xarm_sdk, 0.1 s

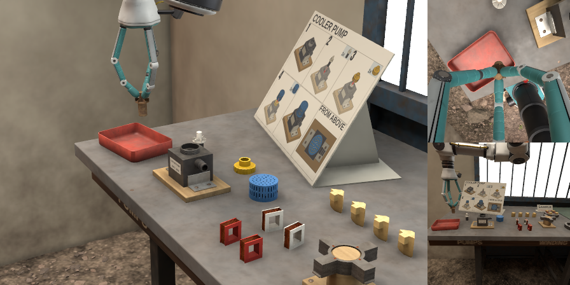R 450 -42 146, -1 -1 -100, -89 -46 1, 7, tips 0 -9 199, 8 5 199, -9 6 199. Camera -300 -1289 609, 56 74 -37, 80 -60 0
arm.set_servo_cartesian([450.4, -42.0, 146.5, 179.5, -0.2, -62.4])
arm.set_gripper_position(33)
arm.move_thumb(0.0, -9.3, 198.9)
arm.move_index(7.9, 4.5, 199.0)
arm.move_middle(-9.3, 5.6, 199.0)

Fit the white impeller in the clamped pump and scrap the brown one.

arm.set_servo_cartesian([450.6, -12.5, 102.4, 179.9, 0.0, -62.4])
arm.set_gripper_position(0)
arm.move_thumb(0.0, 0.5, 195.4)
arm.move_index(-5.2, -2.9, 193.7)
arm.move_middle(4.9, -2.1, 193.6)
